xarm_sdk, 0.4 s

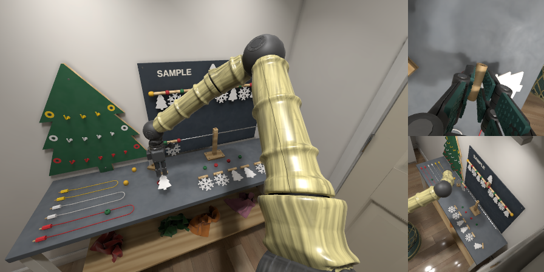R 701 -284 102, 0 -1 -100, -93 37 0, 15. Base. Head -41 31. Camera 119 -60 653, 65 -56 -51, -65 -76 0
arm.set_servo_cartesian([701.1, -283.5, 101.7, -179.9, -0.3, -111.6])
arm.set_gripper_position(114)
base.move(0.0, 0.0, 0.0)
head.move(-40.8, 30.6)

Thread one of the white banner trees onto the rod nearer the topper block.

arm.set_servo_cartesian([781.1, -293.0, 165.1, -150.7, -0.4, -112.0])
arm.set_gripper_position(71)
head.move(-40.7, 30.6)
